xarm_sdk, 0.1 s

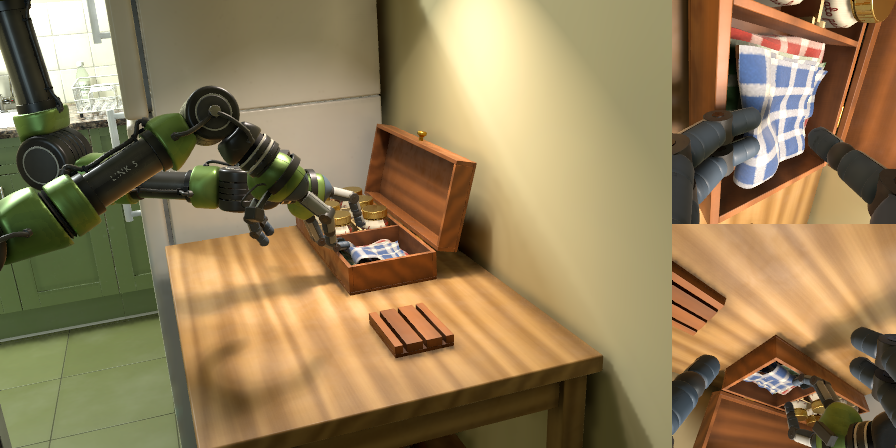R 467 -121 172, 26 34 -90, -79 62 0, 93, tips 0 -55 145, 12 54 146, -12 55 146. L 611 77 90, 66 6 -75, 74 7 67, 33, tips 0 26 145, 12 -24 147, -12 -25 147. Base. Camera 263 -1073 522, 26 91 -33, 95 -29 -7
right.set_servo_cartesian([466.6, -121.0, 171.8, 179.7, 25.3, -128.2])
right.set_gripper_position(626)
right.move_thumb(0.0, -55.3, 145.3)
right.move_index(11.5, 54.4, 146.4)
right.move_middle(-11.5, 54.7, 146.3)
left.set_servo_cartesian([611.1, 76.9, 89.7, 138.2, -0.1, 95.4])
left.set_gripper_position(224)
left.move_thumb(0.0, 25.8, 145.4)
left.move_index(11.5, -24.5, 146.6)
left.move_middle(-11.5, -24.6, 146.8)
base.move(0.0, 0.0, 0.0)

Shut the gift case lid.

right.set_servo_cartesian([466.8, -120.9, 171.8, 179.8, 25.3, -128.2])
right.set_gripper_position(627)
right.move_thumb(0.0, -54.8, 145.3)
right.move_index(11.5, 54.7, 146.5)
right.move_middle(-11.5, 54.7, 146.4)
left.set_servo_cartesian([597.7, 76.0, 91.0, 138.2, -0.1, 95.4])
left.set_gripper_position(226)
left.move_thumb(0.0, 25.1, 145.3)
left.move_index(11.5, -25.4, 146.6)
left.move_middle(-11.5, -24.9, 146.8)
base.move(0.1, 0.0, 0.0)
